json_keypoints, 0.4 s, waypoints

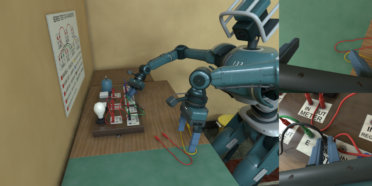R 610 -287 55, 58 40 -71, 58 -81 1, 11. L 444 358 173, 18 0 -98, 0 -100 0, 110. Base. Camera 642 956 595, -8 -92 -38, -99 10 -5
{"right": {"points": [540.4, -335.7, 140.2, 601.3, -274.6, 55.3, 619.3, -299.9, 55.7]}, "left": {"points": [421.6, 358.5, 291.4, 443.6, 293.0, 173.8, 443.9, 423.0, 173.2]}, "base": [0.0, 0.0, 0.000]}

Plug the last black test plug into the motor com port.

{"right": {"points": [539.6, -335.6, 143.3, 594.4, -268.0, 57.3, 622.4, -307.0, 57.8]}, "left": {"points": [422.7, 357.7, 292.1, 443.8, 292.8, 173.9, 444.0, 422.8, 174.0]}, "base": [-0.2, -0.3, 0.000]}
